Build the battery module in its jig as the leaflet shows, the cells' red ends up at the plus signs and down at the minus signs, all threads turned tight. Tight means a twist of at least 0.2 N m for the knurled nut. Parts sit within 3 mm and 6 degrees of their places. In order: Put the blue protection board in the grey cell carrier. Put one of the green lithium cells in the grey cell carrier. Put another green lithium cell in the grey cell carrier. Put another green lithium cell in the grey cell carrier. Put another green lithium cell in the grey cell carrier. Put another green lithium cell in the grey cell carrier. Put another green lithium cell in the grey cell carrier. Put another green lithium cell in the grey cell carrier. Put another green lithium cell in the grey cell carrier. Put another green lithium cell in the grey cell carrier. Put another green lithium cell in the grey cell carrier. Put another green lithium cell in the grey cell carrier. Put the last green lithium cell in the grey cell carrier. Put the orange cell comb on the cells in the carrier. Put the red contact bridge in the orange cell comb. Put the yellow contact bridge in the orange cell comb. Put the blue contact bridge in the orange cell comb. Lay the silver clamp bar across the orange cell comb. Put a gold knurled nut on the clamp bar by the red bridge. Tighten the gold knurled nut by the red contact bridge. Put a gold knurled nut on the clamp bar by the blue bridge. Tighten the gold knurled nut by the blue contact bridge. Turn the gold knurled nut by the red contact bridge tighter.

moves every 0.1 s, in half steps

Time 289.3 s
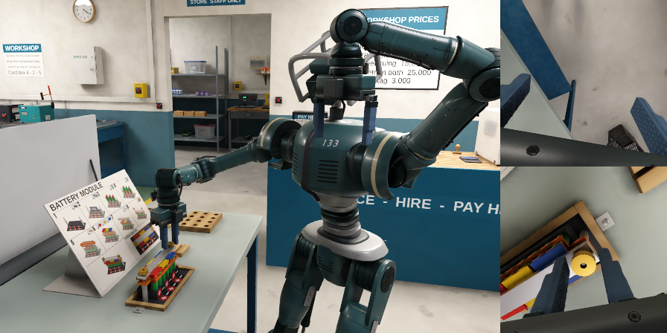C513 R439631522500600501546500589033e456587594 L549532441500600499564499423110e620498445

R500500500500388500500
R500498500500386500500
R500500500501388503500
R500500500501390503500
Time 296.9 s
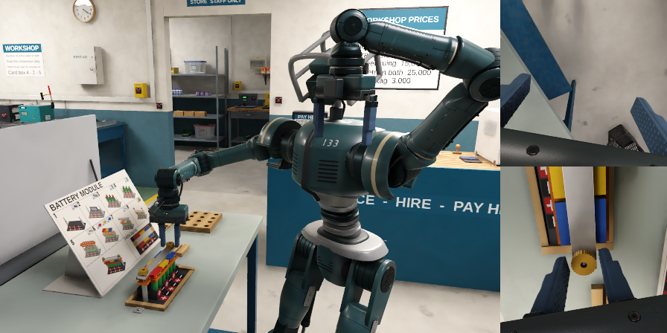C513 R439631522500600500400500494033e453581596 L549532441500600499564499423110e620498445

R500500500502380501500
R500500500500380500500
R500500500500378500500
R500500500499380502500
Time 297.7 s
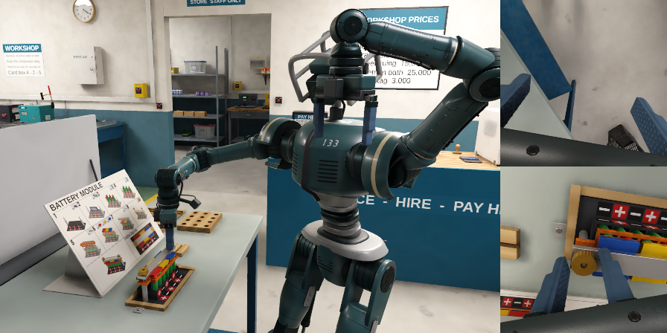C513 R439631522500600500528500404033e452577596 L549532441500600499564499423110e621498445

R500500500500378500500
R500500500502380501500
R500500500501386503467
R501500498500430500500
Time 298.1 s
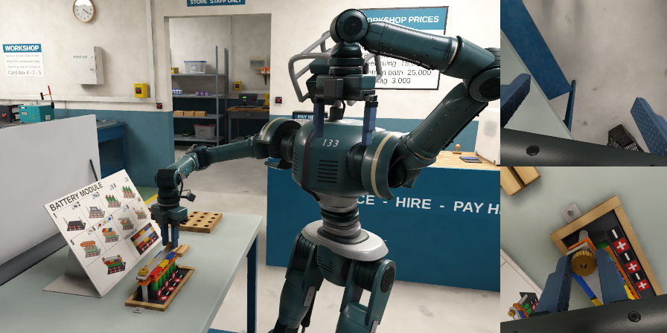C513 R439631522500600500590500456025e452575596 L549532441500600499564499423110e620498445

R500500500500474500500
hold
R500500500500508500500
R500500500500548500500
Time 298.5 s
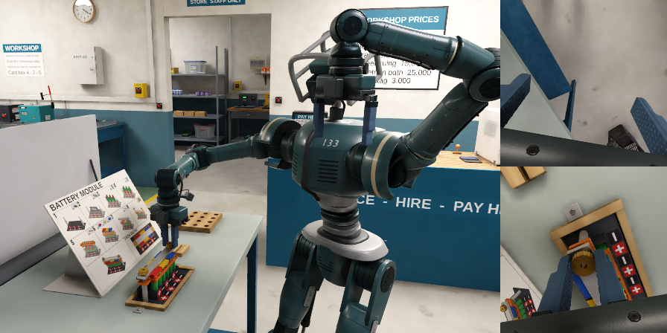C513 R439631522500600500589500455024e452575596 L549532441500600499564499423110e620498445

R500500500500592500500
R500500500498610499500
R500500500498614499500
R500500500498616499500
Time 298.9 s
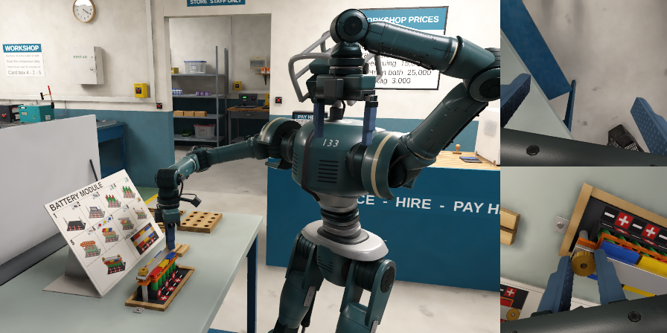C513 R439631522500600501529501404024e452577596 L549532441500600499564499423110e621498445

R500500500498616499500
R500500500498616499500
R500500500498616499500e501502503
R500500500496614499500
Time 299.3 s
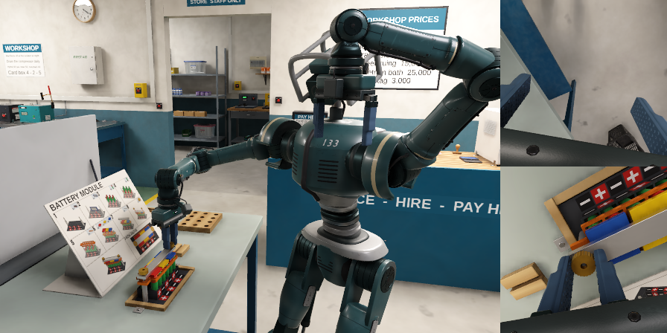C513 R439631522500600501447501415024e453578595 L549532441500600499564499423110e620498445

R500500500498616499500
R499500502498616499500
R499500502498614499500
R499500502500616500500
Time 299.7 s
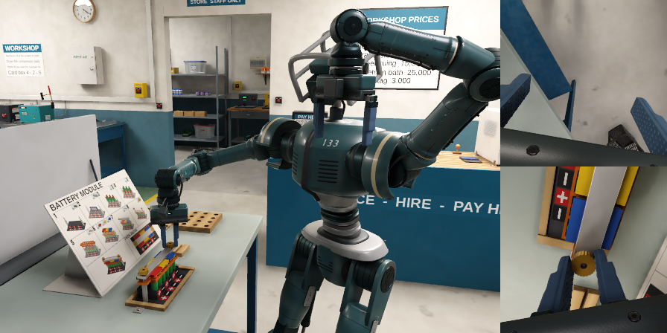C513 R439631522500600500401500484024e453580596 L549532441500600499564499423110e621498445

R499500502500616500500
R499500502499616497500
R501500503499616497500
R501500503501614498500
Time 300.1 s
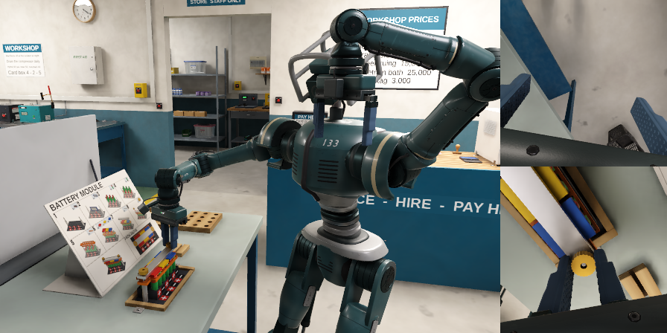C513 R439631522500600500423500564024e454582595 L549532441500600499564499423110e621498445

R502500501501616498500
R502500501499616497500
R502500501498616499500
R502500501498616499500
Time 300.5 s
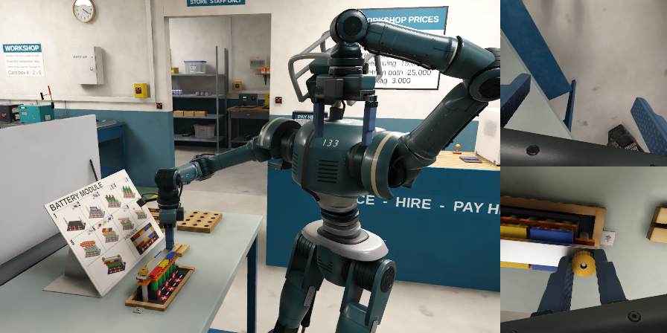C513 R439631522499600500498500600024e455585595 L549532441500600499564499423110e621498445

R502500501499616497500
R502500501499616497500
R502500501498608499500
R500500500498568499500
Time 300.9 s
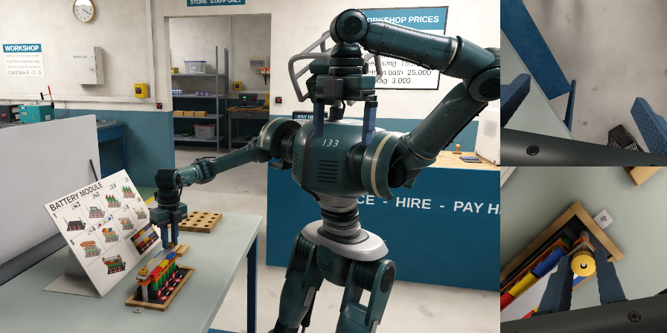C513 R439631522500600500569500572024e456588594 L549532441500600499564499423110e621498445

R500500500500526500500
R500500500500506500500
hold
R500500500500508500500
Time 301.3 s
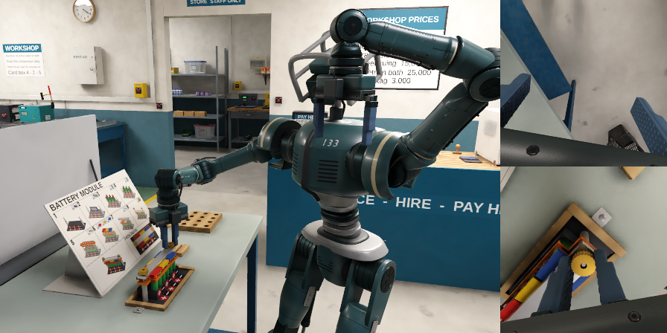C513 R439631522500600500573500568024e456588594 L549532441500600499564499423110e621498445

R500500500500540500500
R500500500498574499500
R500500500498590499500
R500500500498588499500
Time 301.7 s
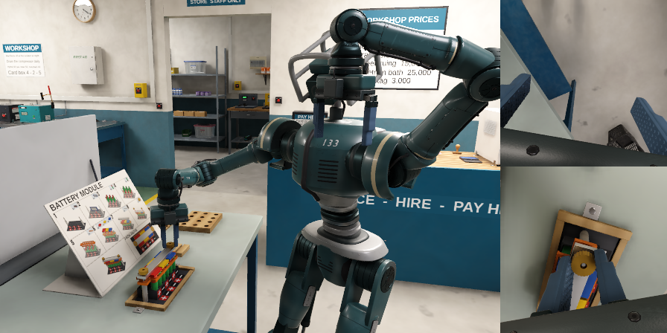C513 R439631522500600500597500524025e457590594 L549532441500600499564499423110e621498445

R500500500500558500500
hold
hold
hold
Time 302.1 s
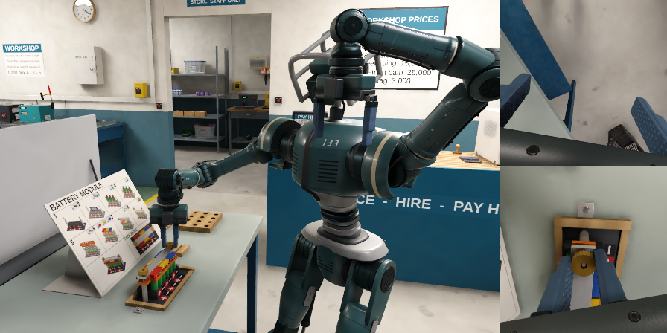C513 R439631522500600500600500507024e457591593 L549532441500600499564499423110e621498445

R500500500500500500510
R500500500500500500509
hold
hold
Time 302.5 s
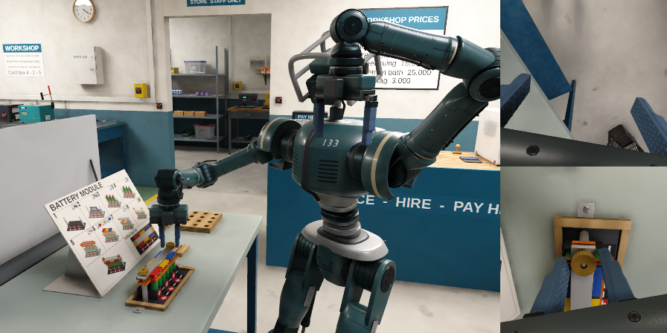C513 R439631522500600500600500506033e457591593 L549532441500600499564499423110e621498445

R500500500500476500500
R500500500500434500500
R500500500500404500500
R500500500502394501500
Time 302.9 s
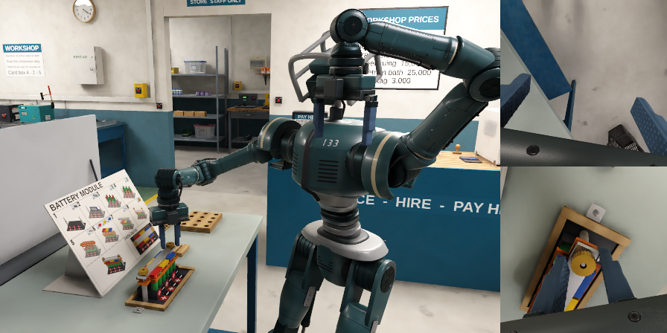C513 R439631522500600500584500555033e457589594 L549532441500600499564499423110e621498445

R500500500502394501500
R500500500500392500500
R500500500499392502500
R500500500499392502500
